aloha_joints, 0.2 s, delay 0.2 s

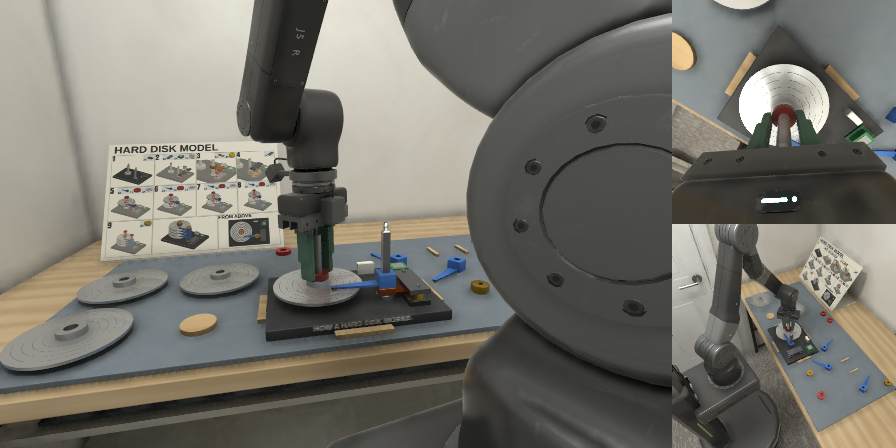R joints -16 36 107 0 36 -19, 452 42 69, 0 0 -100, 57 -82 0, 35. Torso joints 476. Base. Camera -23 175 261, 92 -32 -24, -34 -94 -3
[-0.273, 0.633, 1.873, -0.002, 0.636, -0.335, 0.31, 0.476, 0.000, 0.000, 0.000]

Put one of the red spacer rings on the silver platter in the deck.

[-0.272, 0.639, 1.874, -0.002, 0.627, -0.337, 0.43, 0.476, 0.000, 0.000, 0.000]
